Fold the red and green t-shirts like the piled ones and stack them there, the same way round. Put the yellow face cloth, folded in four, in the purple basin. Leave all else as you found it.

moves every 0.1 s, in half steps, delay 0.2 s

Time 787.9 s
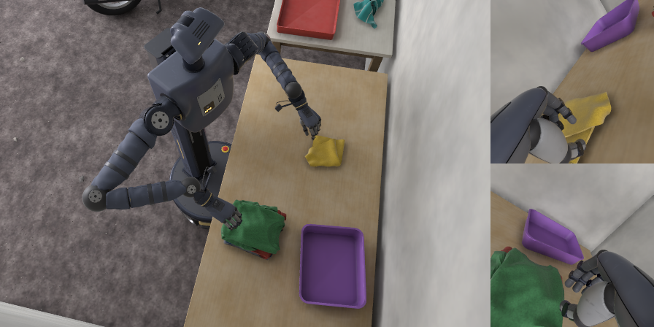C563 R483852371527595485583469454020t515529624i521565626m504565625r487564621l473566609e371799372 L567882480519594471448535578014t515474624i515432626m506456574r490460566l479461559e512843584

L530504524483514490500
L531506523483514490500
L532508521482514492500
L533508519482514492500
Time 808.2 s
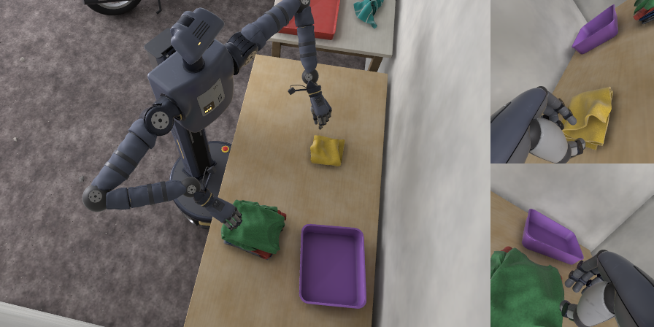C563 R483852371527595485583469454020t515529624i521565626m504565625r487564621l473566609e371800372 L576876490511596475463527589012t515472625i515434626m506456574r490460566l478461560e551783581

Lt521443457i509450474m498401515r493405532l483435536
Lt495453463i509474481m500418482r494411501l480420511
Lt486472478r499444478
Lt489489493i503494494l497478487
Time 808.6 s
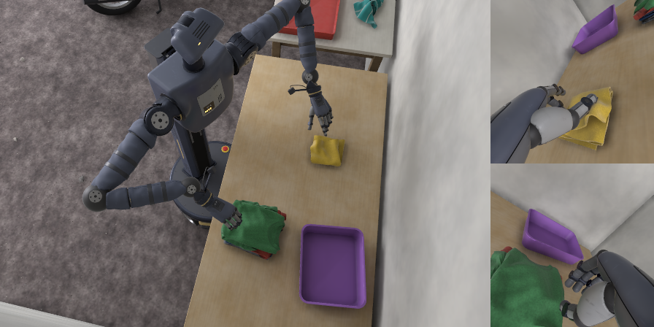C563 R483852370527595485583469454020t515529624i521565626m504565625r487564621l473566609e371800372 L576876490511596475463527589032t570424596i522368608m503386626r484413622l473439600e551783581

Lt495497499r500491492l501493493
L499500497498502499500l501496495
L499502490497504498500l500496496
L498506483496508500500t501500500r500499498
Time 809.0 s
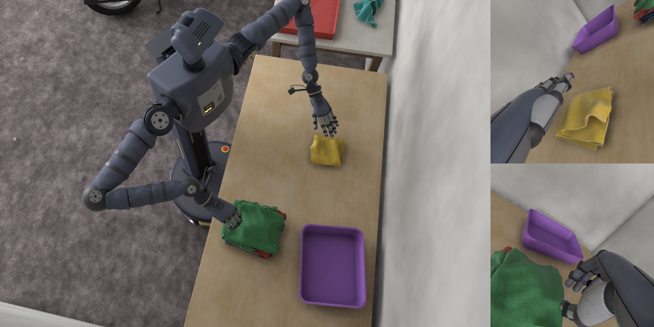C563 R483852371527595485583469454020t515529624i521565626m504565625r487564621l473566609e371800372 L576876490511596475464527589029t557397574i527357598m504347602r483357599l460381589e551783581

L497512477494512499500r500498498
L498512476492512498500r500499499
L498508480492508498500r500501501
L496508486494506499500t498499500r500501501
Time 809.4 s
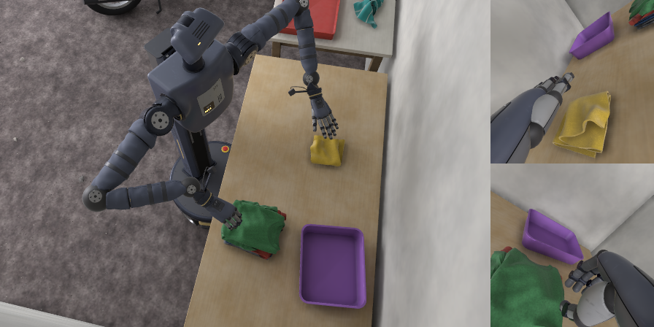C563 R483852370527595485583469454020t515529624i521565626m504565625r487564621l473566609e371800372 L576877487510595472468530590030t557397574i527356597m504347602r482355597l460377585e550789582

L498506487494506499500
L498508487496508500500r500501500
Re502498501 L500510488496508500500t501500500r500501500e500520496
L501510487494508499500
